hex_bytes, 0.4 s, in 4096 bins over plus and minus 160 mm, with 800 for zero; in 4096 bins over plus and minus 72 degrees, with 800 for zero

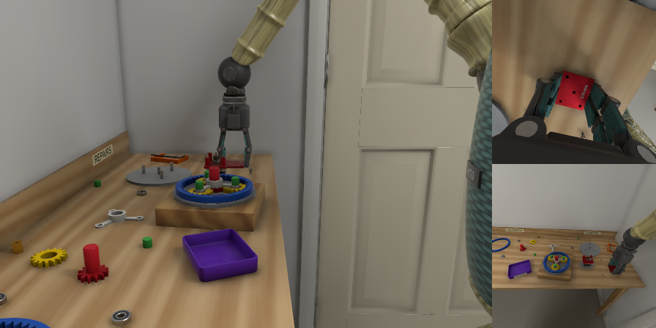R -31 277 1120, 0 100 0, 100 0 -3, 52. Camera 295, 0 25 97, 100 0 0

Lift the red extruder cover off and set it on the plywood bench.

8038048008008008016E7
